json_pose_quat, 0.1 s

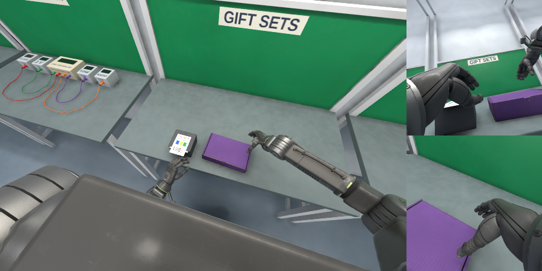R 523 -88 123, -3 40 -91, 100 -1 -4, 81, tips 12 -10 103, 18 89 104, 3 90 105, -11 90 102, -23 88 86. L 335 162 103, 76 -53 -37, -53 -19 -83, 18, tips 12 -24 104, 17 -54 105, 4 -55 105, -10 -56 103, -24 -57 91. Base. Head 17 57. Camera 118 20 744, 51 16 -84, 29 -96 0
{"right": {"position": [0.523, -0.088, 0.123], "rotation": [0.159, -0.698, -0.686, -0.132], "gripper": 0.081, "thumb": [0.012, -0.010, 0.103], "index": [0.018, 0.089, 0.104], "middle": [0.003, 0.090, 0.105], "ring": [-0.011, 0.090, 0.102], "little": [-0.023, 0.088, 0.086]}, "left": {"position": [0.335, 0.162, 0.103], "rotation": [0.136, -0.546, 0.621, -0.545], "gripper": 0.018, "thumb": [0.012, -0.024, 0.104], "index": [0.017, -0.054, 0.105], "middle": [0.004, -0.055, 0.105], "ring": [-0.010, -0.056, 0.103], "little": [-0.024, -0.057, 0.091]}, "base": [0.000, 0.000, 0.000], "head": [0.297, 1.002]}

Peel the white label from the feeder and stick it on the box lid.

{"right": {"position": [0.523, -0.107, 0.127], "rotation": [0.100, -0.709, -0.687, -0.123], "thumb": [0.013, -0.010, 0.103], "index": [0.017, 0.089, 0.104], "ring": [-0.011, 0.089, 0.103]}, "left": {"position": [0.323, 0.212, 0.094], "rotation": [0.303, -0.572, 0.614, -0.452], "index": [0.017, -0.055, 0.105]}, "head": [0.295, 1.002]}
